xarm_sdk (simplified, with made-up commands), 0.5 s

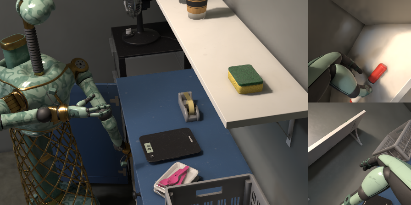R 462 -40 1078, 20 98 6, 98 -20 1, 81, tips 13 -10 103, 18 89 104, 3 90 105. L 342 312 466, -1 26 -97, -69 -70 -18, 20, tips 12 -16 104, 12 -61 106, 5 -36 60. Camera 1435 -872 1907, -55 63 -55, 77 63 -4
right.set_servo_cartesian([461.8, -39.6, 1077.5, 9.4, -86.4, -111.0])
right.set_gripper_position(850)
right.move_thumb(12.6, -10.3, 103.3)
right.move_index(17.8, 89.0, 104.3)
right.move_middle(3.4, 89.6, 105.3)
left.set_servo_cartesian([342.0, 312.3, 466.1, -169.5, 10.9, -42.6])
left.set_gripper_position(208)
left.move_thumb(12.3, -16.5, 104.3)
left.move_index(12.3, -61.4, 105.6)
left.move_middle(5.4, -36.2, 60.4)

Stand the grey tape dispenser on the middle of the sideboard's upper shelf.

right.set_servo_cartesian([461.5, -39.6, 1077.6, 10.3, -86.5, -111.9])
left.set_servo_cartesian([272.9, 341.9, 508.5, -164.6, 2.3, -31.3])
left.set_gripper_position(210)
left.move_thumb(12.4, -16.6, 104.4)
left.move_index(12.3, -61.2, 105.6)
left.move_middle(5.3, -36.5, 61.1)
